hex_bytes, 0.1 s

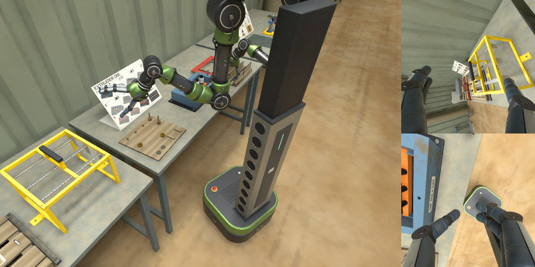R 209 808 1413, 1 100 0, 98 -1 -19, 28, tips 0 -23 145, 12 22 147, -12 22 147. L -368 600 829, -91 34 -24, 33 94 9, 126, tips 0 75 145, 12 -74 147, -12 -74 147. Base. Camera 1846, 1 68 73, 100 -1 0

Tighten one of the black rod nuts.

8146D17F77F6805713C73800800800800800800800800800804800803800800800000800800800800800800800800800800800800
